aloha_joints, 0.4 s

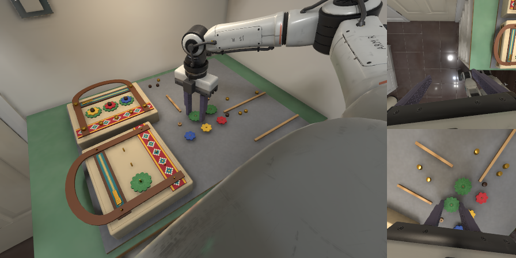R joints 98 60 -112 90 -86 75 -75, 486 -377 28, 0 0 -100, -97 -24 0, 46. L joints 145 60 -126 113 118 -93 45, 380 300 247, 0 0 -100, 0 -100 0, 128. Torso joints 372. Base. Head -41 48. Camera 129 -52 489, 50 -44 -75, -66 -75 0
[2.525, 1.041, -2.195, 1.967, 2.062, -1.627, 0.793, 1.00, 1.705, 1.042, -1.949, 1.568, -1.500, 1.311, -1.307, 0.36, 0.372, 0.000, 0.000, 0.000, -0.724, 0.842]

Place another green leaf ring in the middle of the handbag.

[2.525, 1.041, -2.195, 1.967, 2.061, -1.627, 0.793, 1.00, 1.743, 1.041, -1.927, 1.610, -1.491, 1.363, -1.336, 0.28, 0.372, 0.000, 0.000, 0.000, -0.722, 0.841]
